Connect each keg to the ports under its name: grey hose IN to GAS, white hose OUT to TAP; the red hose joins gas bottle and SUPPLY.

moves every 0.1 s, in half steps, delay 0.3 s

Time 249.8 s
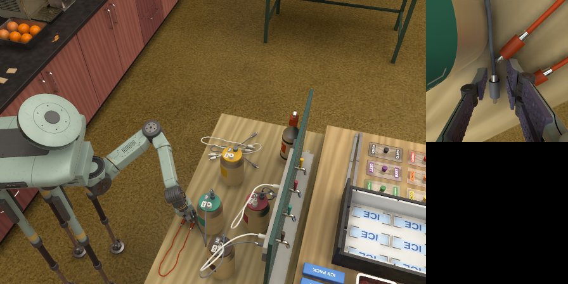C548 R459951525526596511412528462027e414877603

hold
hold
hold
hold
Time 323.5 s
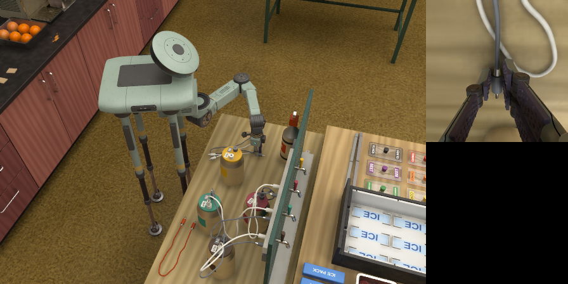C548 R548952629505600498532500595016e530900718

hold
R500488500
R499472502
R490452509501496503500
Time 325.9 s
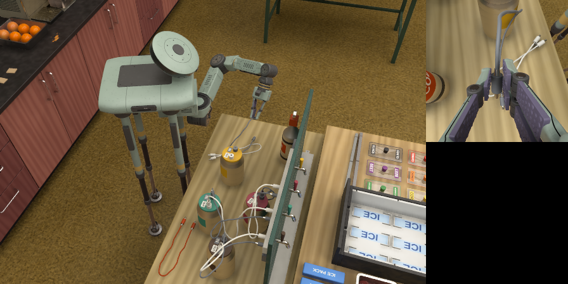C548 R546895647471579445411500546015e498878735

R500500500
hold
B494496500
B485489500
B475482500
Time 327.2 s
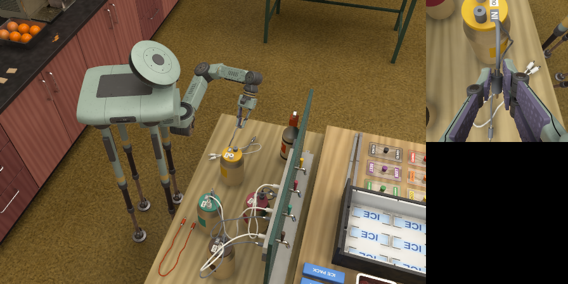C548 R519894625472578444411500546015e468878710

B468477500
B477483500
B488491500
hold
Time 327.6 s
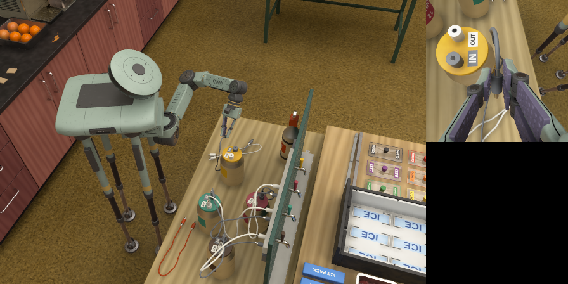C548 R501894610472578445411500546015e451878696

hold
hold
hold
hold
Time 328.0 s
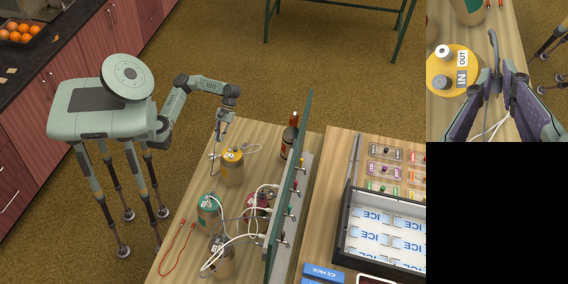C548 R496894606472578445411500546015e448878694

hold
R515488510495492502500
R533476521489480502500
R552464533484472502500
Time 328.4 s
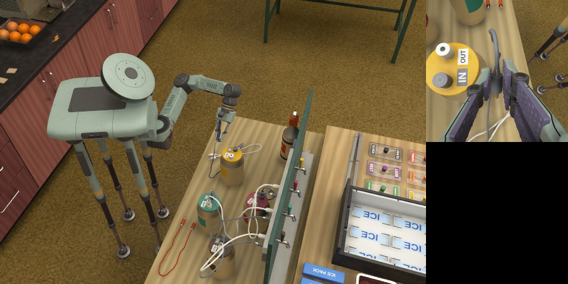C548 R497894606472578445411500546015e449878694

R564458539480466503500
R572456542478464502500e485508507
R573456543476466501500e487508506
R573456543475466499500
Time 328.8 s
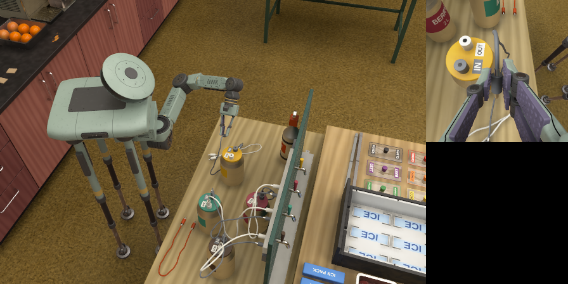C548 R507887613482571432404502528015e446880695

R569462539475466499500
R547468516471464497500
R520478486467464496500
R493496461465466495500
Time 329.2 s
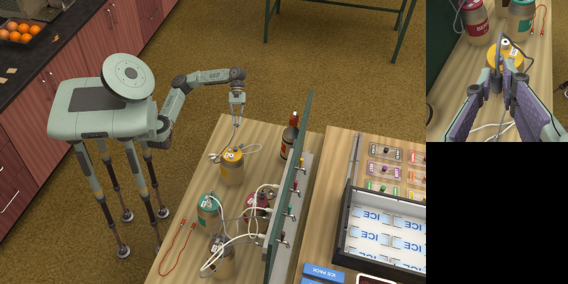C548 R523878622501557418400505502015e444883696

R476516446464468495500e419570521
R468528438464468495500
R463534434464468495500
R464532437469474492500
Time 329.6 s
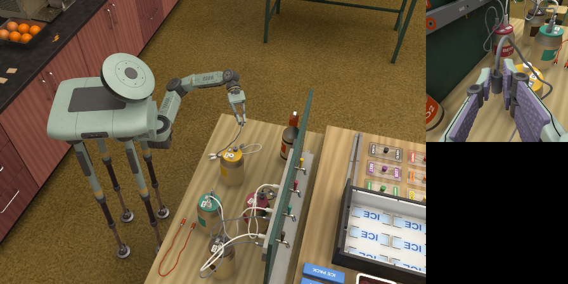C548 R523877616525535410403505475015e432894700

R466528442475478493500
R474520451482484495500
R481510465491490496500
R489504483
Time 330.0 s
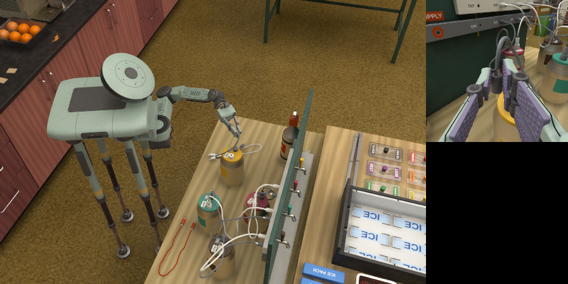C548 R517884602545512412411501454015e416908701

R496502494
hold
hold
hold
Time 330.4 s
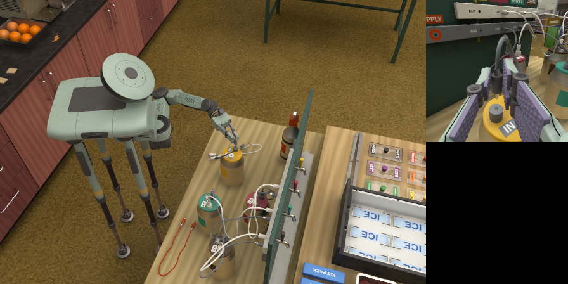C548 R514885598550507414413500450015e413908701

hold
R503500499
hold
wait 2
R499506502
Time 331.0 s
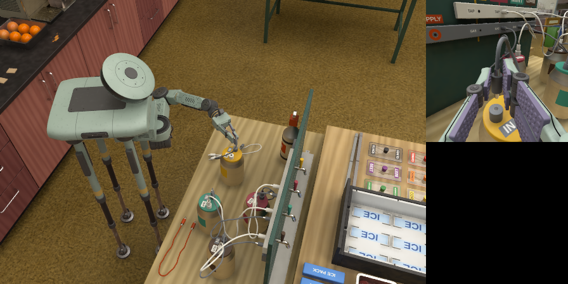C548 R514885598549507413413500450015e414908701

R499512504
R498518506
R498520506
R499520504
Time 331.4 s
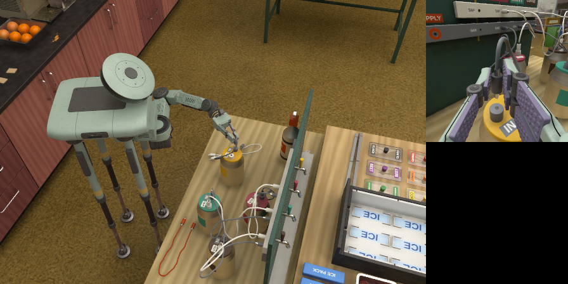C548 R514887598550507413413500450015e413909701

R499518502
R500514500
R500510500
hold
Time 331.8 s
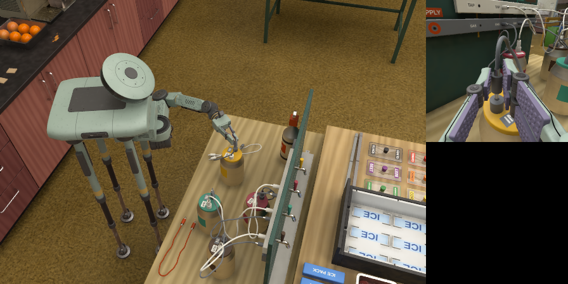C548 R514891599549507413413500450015e412913700

hold
R501510498
R501514498505500504500
R501520496
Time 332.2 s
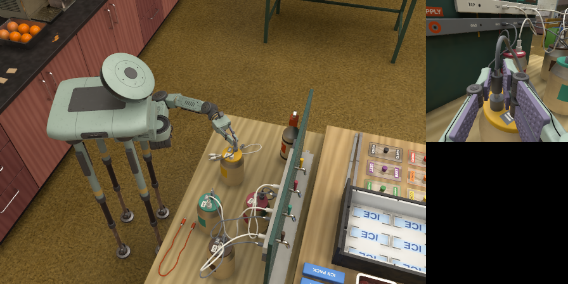C548 R514891599550506413413500450015e412914700

R501524496507500505500
R501530496509502505500
R502534494510502506500
R504504500500500500500
hold
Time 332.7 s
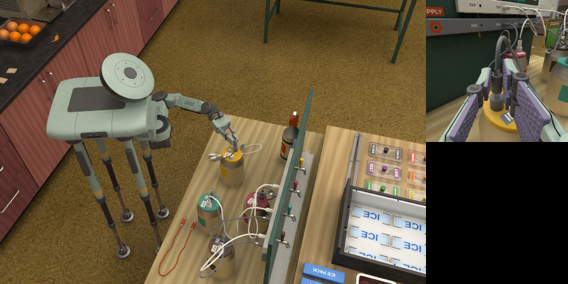C548 R514891599551506414414500449015e411914700

hold
R500502500502500501500
hold
hold
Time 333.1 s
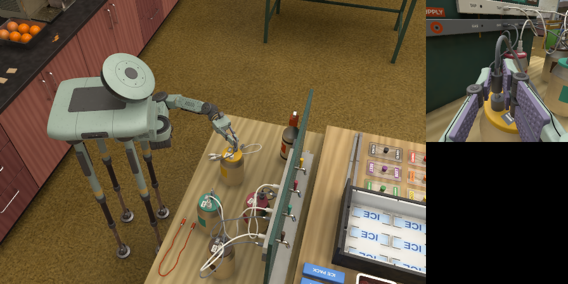C548 R515891599550505414414500450015e412915700

R500500500
R500494500
R498486499
R498480499
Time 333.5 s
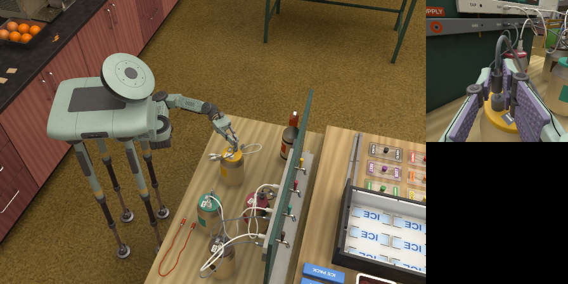C548 R515891599550506414414500449015e412915700

R500480500
R502484501
R500488500
R500494500
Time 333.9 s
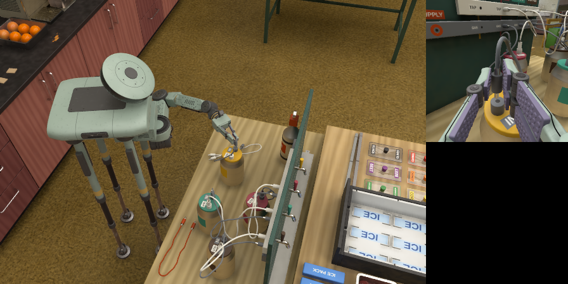C548 R514888599550506414414500450015e412911700

hold
hold
R500504500
R498510499
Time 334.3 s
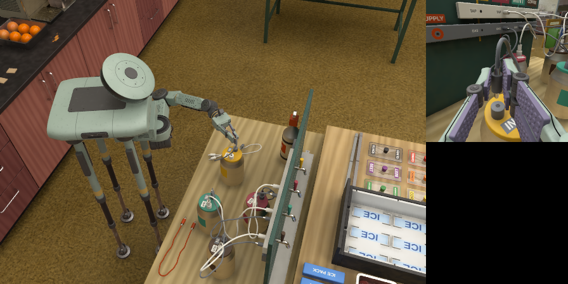C548 R514886599550506414414500450015e413911700

R498516499
R498520499
R498518499
R500516500
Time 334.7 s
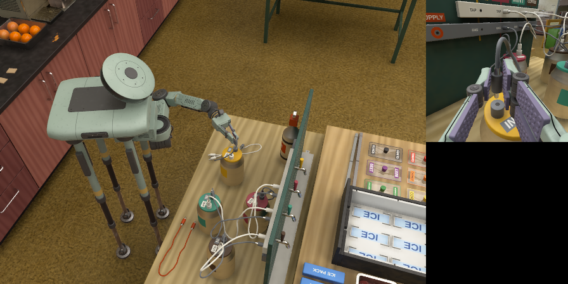C548 R514888599550506414414500449015e412912700

R500512500
R500508500
R500506500
hold
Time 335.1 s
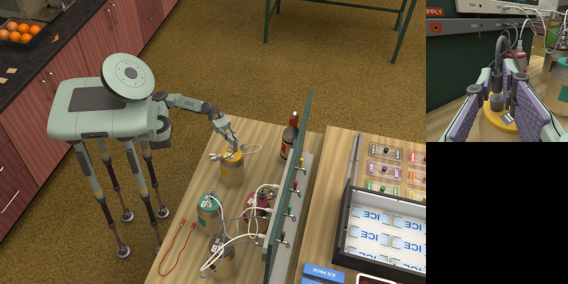C548 R514891599550506414414500449015e411915700

hold
R501510498504500501500
R501514498505500504500
R501522496507500505500
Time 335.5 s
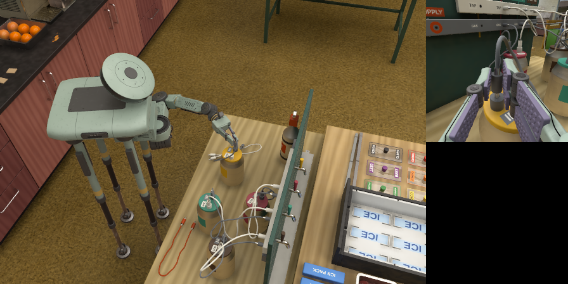C548 R514891599551505414414500449015e411915699

R503530497509502505500
R504538495510502506500
R504546495512502509500
R504550495514502509500
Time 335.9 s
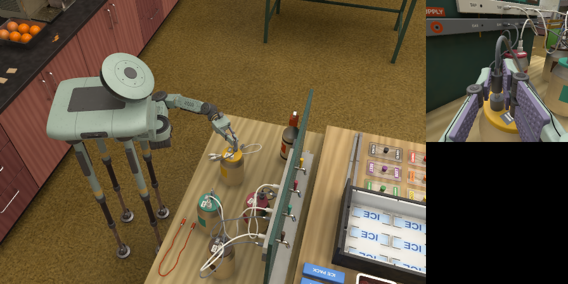C548 R514891599551505414414500449015e411915700

R507530498
R500522496507500503500
hold
hold
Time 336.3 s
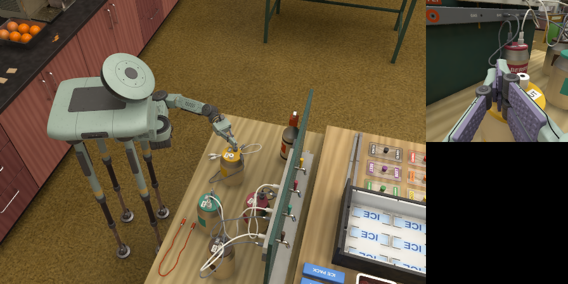C548 R515896599551509414414500449000e411914700

R503502499500500500500
hold
hold
R500502500
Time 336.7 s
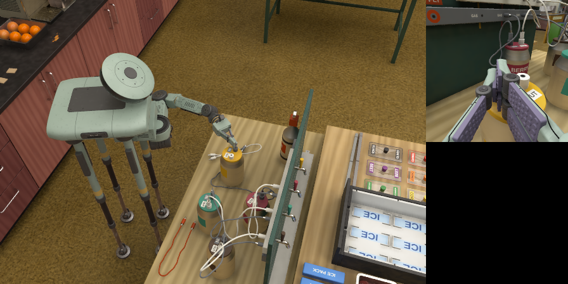C548 R515896599551509414414500449000e411914700

hold
hold
R500496500
R500488500
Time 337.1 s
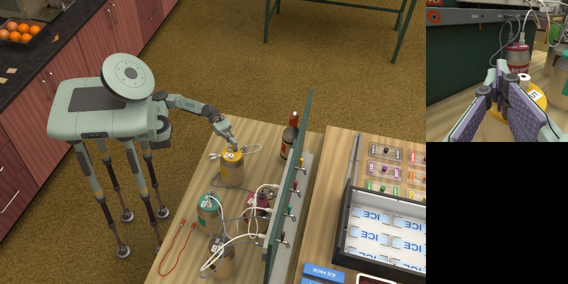C548 R515896599551509415414500449000e411914700

R500478500
R500474500
R500472500
R500470500
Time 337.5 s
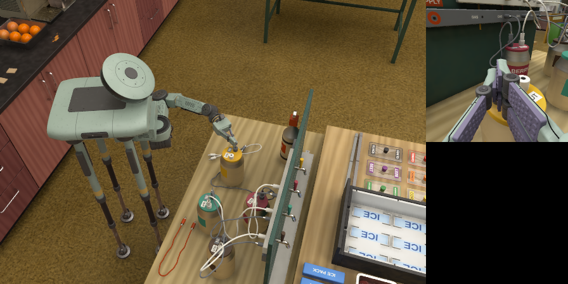C548 R515894599551510415414500449000e412911700

R500472500
R500472500
R500474500
R500478500
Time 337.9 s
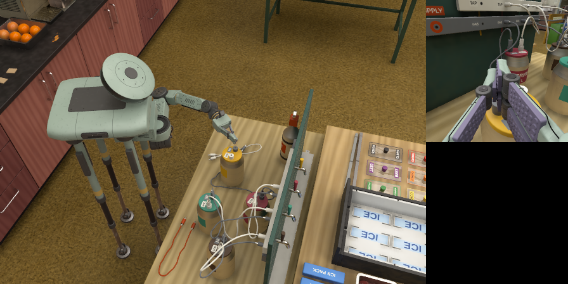C548 R515888598551510415414500449000e413907701

R500484500
R500490500
R500496500
hold
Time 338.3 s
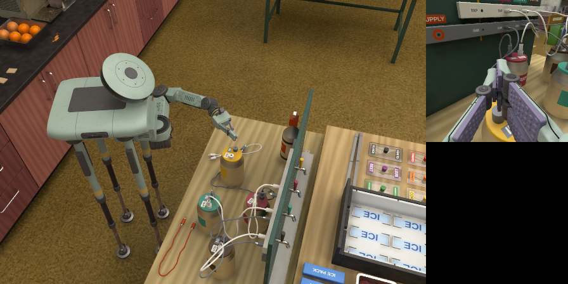C548 R515883598551510415414500449000e414904701

R500500500
hold
R501502503502502501500
R505508510509506505500
R509518521520514510500
R516528532531522514500
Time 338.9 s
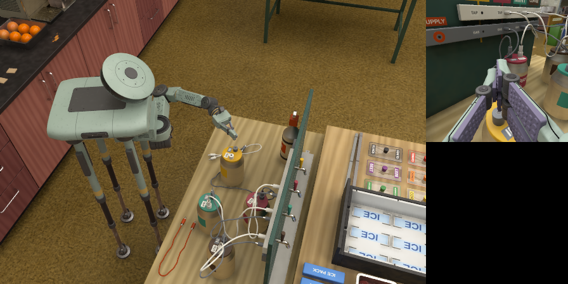C548 R515882599551510414414500449000e414904701

R520536538539528517500
R519540539541530516500
R518544541544532515540e566434491
R515546540544532513540
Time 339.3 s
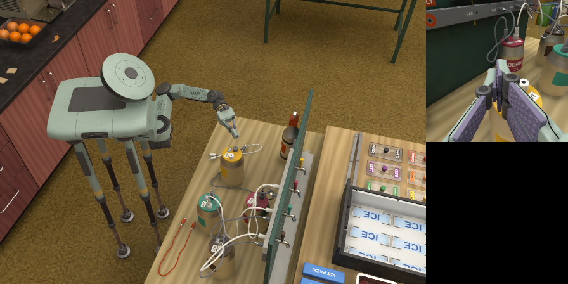C548 R518888605535532412407501463000e422898701

R514548537544532508540
R514550535545532506540
R512552535545532504540
R509554533544534502500
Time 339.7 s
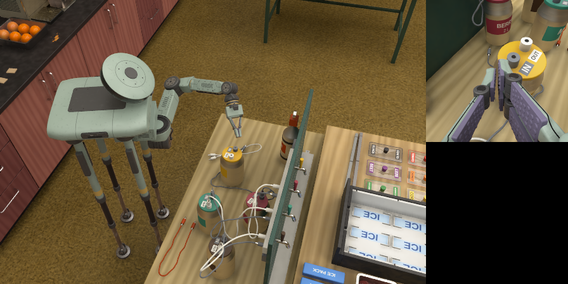C548 R521897614511561422401500487010e437886699

R509556533546532498500
R509558533547532494500
R506560530544534491500
R504560529543532489500e522468481
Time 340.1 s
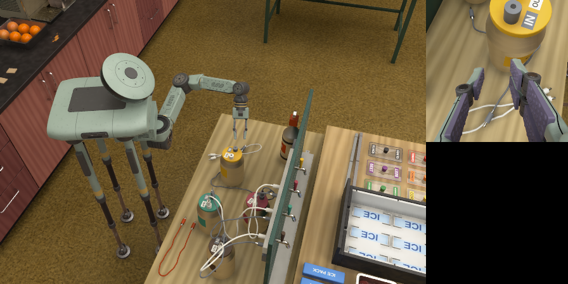C548 R524909621493583445401499511045e449877694

R504560529544532487500e515468482
R505558527541530482500e509474486
R505560527540530479500
R503554525536528479500
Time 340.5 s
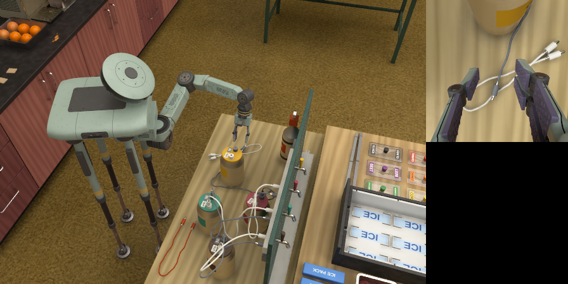C548 R525922628490597478406499535050e454871689

R501548520531524482500e499506502
R501534513521518484500e501526509
R501524509515512489500e498522510
R501512503
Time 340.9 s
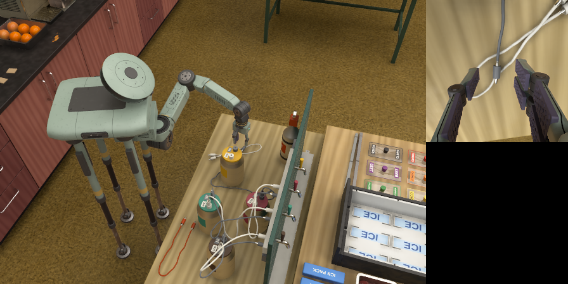C548 R525934633503600506416500554050e455869688

R500504500
R500500500500500500500
hold
hold
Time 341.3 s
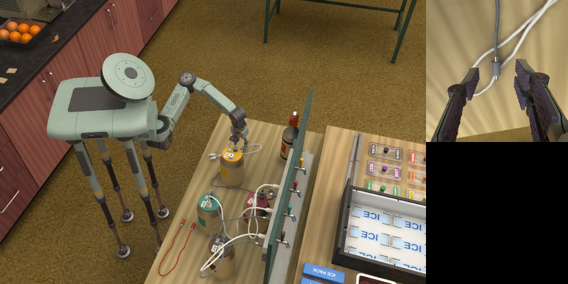C548 R525937634508599512419500559050e455872689

hold
R502518501501498498477
R504538501
R505550504503498499500
R504552506
R503542503
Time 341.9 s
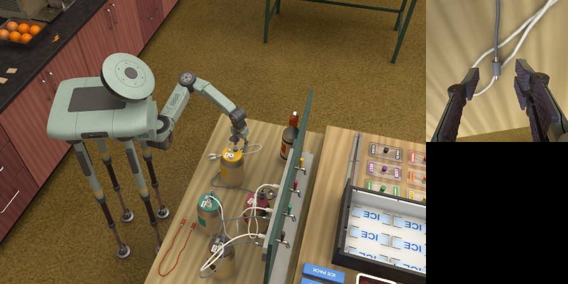C548 R526940635509599512419500558049e456873690

R501530503
R502518501
R502510501
hold
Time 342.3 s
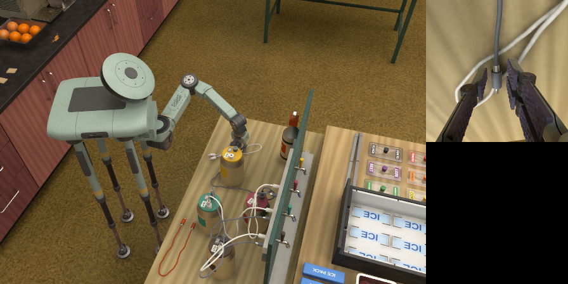C548 R527950636509599514418500558027e457877690

R499502502500500500490
R499502502500500500490
R500502500500498500490
R500502500500498500478
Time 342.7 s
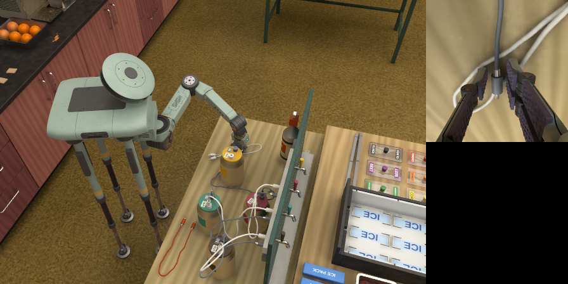C548 R527952636510599513418500558027e457878690

hold
hold
hold
hold
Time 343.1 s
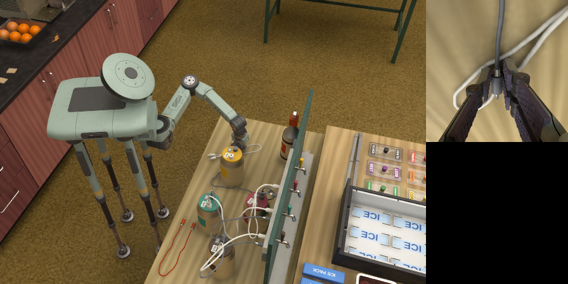C548 R527952636510599513418501557017e457878690

hold
hold
R500490500
R497474501
R495452507497500503500
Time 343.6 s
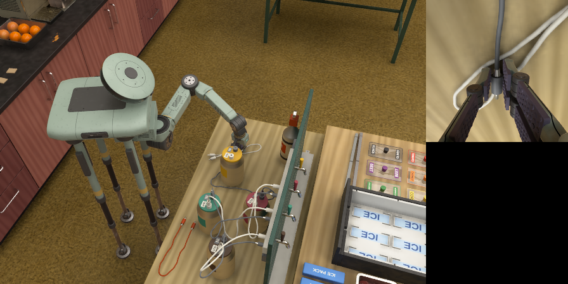C548 R527952636510599513418500557016e457878690

R491436514491498507500
R483424523476492517500
R475420531464488522500
R475418533458488525500
